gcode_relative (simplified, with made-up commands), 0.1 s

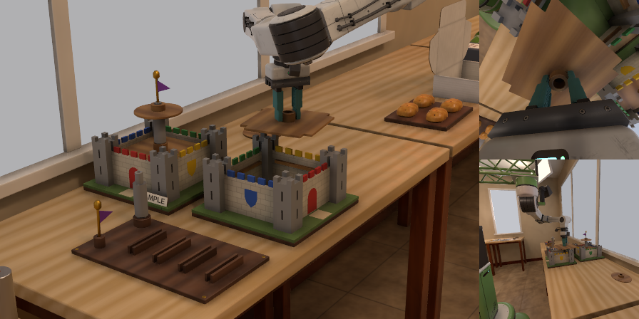R 612 90 198, 0 -1 -100, 59 81 0, 34. Base. Camera -371 1609 771, 56 -75 -35, -81 -59 -2

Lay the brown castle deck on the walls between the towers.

G91 G1 X-8.9 Y25.0 Z1.8 A0.2 B0.0 C-2.4 S24.4
